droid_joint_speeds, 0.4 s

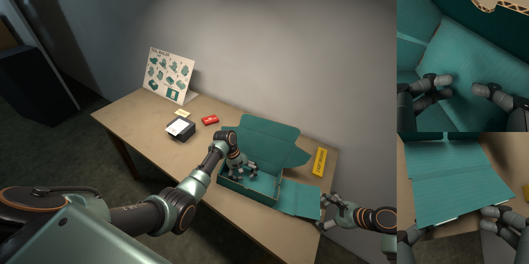R joints 8 23 94 44 -80 14, 535 -279 29, 35 37 -86, 93 -26 27, 48, tips 0 -33 129, 12 33 131, -12 32 131. L joints 29 -13 64 22 -91 -53, 555 4 17, -1 -54 -84, -51 73 -46, 25, tips 0 20 127, 12 -22 130, -12 -22 131. Torso joints 779. Base. Camera 116 33 694, 64 31 -71, 43 -90 0

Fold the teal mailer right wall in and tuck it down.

[0.49, 0.08, -0.93, 0.96, -0.49, -0.27, 0.62, 0.000, 0.000, 0.000, 0.000, 0.000, 0.000, 0.000, 0.000, 0.000, 0.00, 0.00, 0.01, 0.00, 0.00, 0.00, 0.72, 0.000, 0.000, 0.000, 0.000, 0.000, 0.000, 0.000, 0.000, 0.000, 0.000, 0.000, 0.000, 0.000]
